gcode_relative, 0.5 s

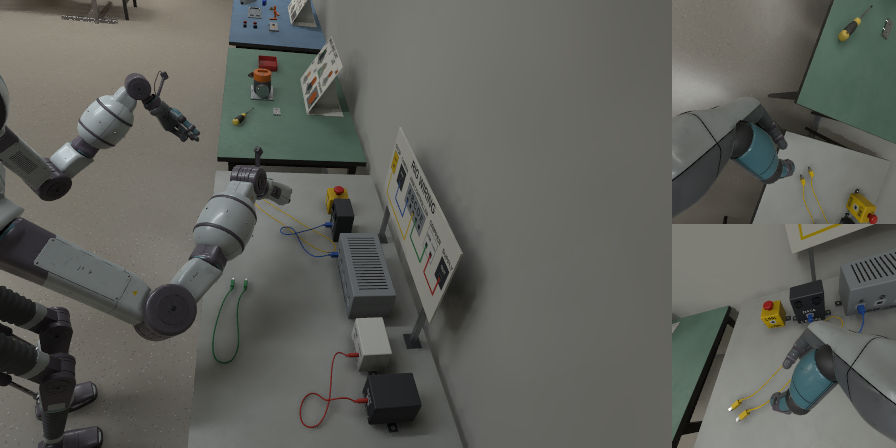R 825 38 946, 6 76 -65, 84 -39 -37, 30, tips 21 21 153, 22 90 155, 9 54 92. L 668 432 967, 68 -64 -37, 0 -50 86, 10, tips 22 -36 153, 23 -80 155, 9 -54 93. Base. Camera 362 -1087 1885, 42 63 -65, 88 -45 14

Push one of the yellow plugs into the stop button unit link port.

T1 G91 G1 X18.5 Y74.6 Z-26.0 A-1.8 B-9.2 C15.4 S12.4
T1 M100 (thumb) -0.1 10.9 -1.9
T1 M100 (index) 1.0 -11.7 -1.9
T1 M100 (middle) 0.0 0.0 -1.1
T2 G91 G1 X0.0 Y0.0 Z0.0 A0.0 B0.0 C0.0 S10.5
